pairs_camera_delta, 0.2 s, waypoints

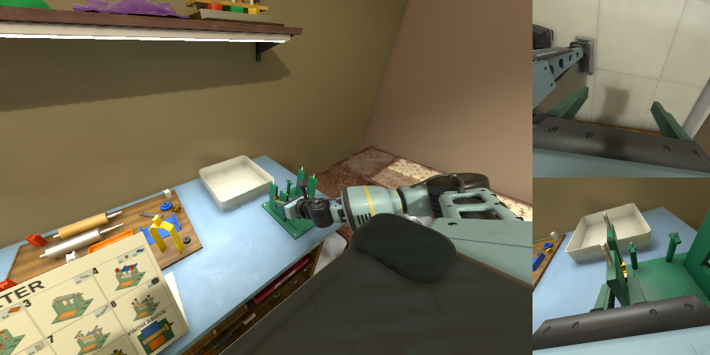R 62 99 733, -53 -6 85, 81 -35 48, 20. L -253 996 370, 1 81 59, -83 33 -44, 110. Base. Camera 1439, 0 -81 -59

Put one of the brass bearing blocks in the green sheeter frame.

R: position x=-3 y=+38 z=+23 rotation rx=+0.7 ry=-0.9 rz=+0.9 grip=-2 | L: position x=-1 y=+0 z=+0 | base forward=+0 left=+0 turn_left=+0.0
